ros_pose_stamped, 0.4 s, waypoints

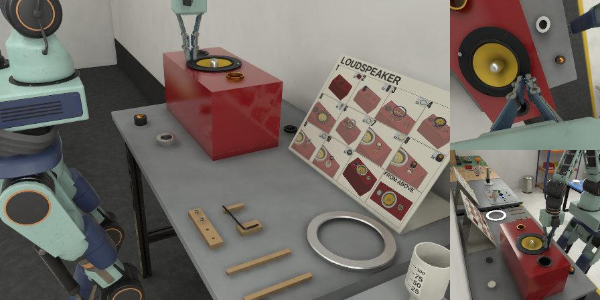R 456 192 227, 0 0 -100, -99 13 0, 6. Base. Camera 16 -979 549, 38 80 -47, 90 -43 0
pose: {position: {x: 0.4556, y: 0.1917, z: 0.2268}, orientation: {x: -0.660, y: 0.752, z: 0.001, w: 0.001}}
gripper: {position: 0.0064}
base: {forward: 0.0000, left: 0.0000, turn_left: 0.000}

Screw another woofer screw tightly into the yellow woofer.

pose: {position: {x: 0.4555, y: 0.1919, z: 0.2268}, orientation: {x: -0.247, y: 0.969, z: -0.002, w: -0.001}}
gripper: {position: 0.0000}
base: {forward: 0.0000, left: -0.0002, turn_left: 0.000}
